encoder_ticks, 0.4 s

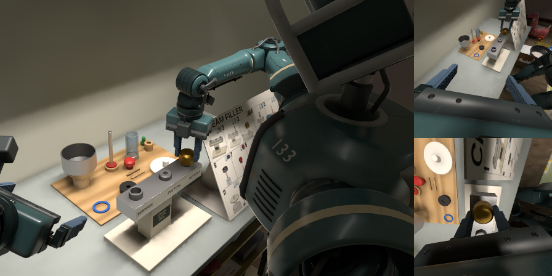R joints 82 83 -88 137 -95 88 158, 298 -309 212, -1 -1 -100, -97 24 1, 43. L joints 52 40 -26 103 -75 87 -55, 457 119 375, 1 -83 -56, -96 15 -24, 110. Torso joints 450. Base. Camera 209 496 761, 4 -85 -52, -99 -11 10
2984,2995,1047,3602,972,3047,3840,43,2643,2506,1747,3217,1196,3039,1423,110,450,0,0,2048

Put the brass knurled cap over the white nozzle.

2982,2993,1047,3601,970,3046,3861,54,2644,2506,1747,3216,1196,3040,1422,110,450,0,0,2048
